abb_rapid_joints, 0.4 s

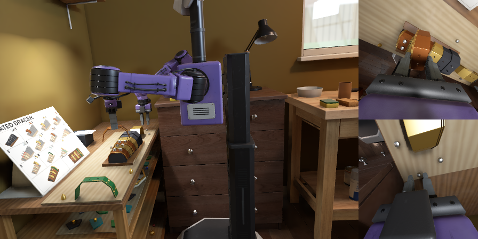R joints 144 61 13 112 -57 -67 -44, 441 -376 64, 0 1 -100, 100 4 0, 26. L joints 102 34 83 106 66 105 60, 453 75 173, -1 1 -100, 37 -93 -1, 41. Torso joints 691. Base. Camera -12 1118 444, 15 -96 -24, -99 -13 -8
T_ROB_R: MoveAbsJ [143.6,61.1,12.9,111.9,-57.0,-67.4,-43.8], vmax, fine, tool0;
T_ROB_R: g_MoveTo 25.6;
T_ROB_L: MoveAbsJ [102.2,33.7,82.5,106.5,66.4,105.5,60.1], vmax, fine, tool0;
T_ROB_L: g_MoveTo 40.9;
Set_torso [690.6];
Set_base [0.0,0.0,0.0];

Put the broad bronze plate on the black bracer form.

T_ROB_R: MoveAbsJ [139.7,61.8,13.1,110.1,-60.2,-64.4,-47.8], vmax, fine, tool0;
T_ROB_L: MoveAbsJ [99.3,14.2,83.0,94.4,66.7,102.5,53.8], vmax, fine, tool0;
T_ROB_L: g_MoveTo 39.6;
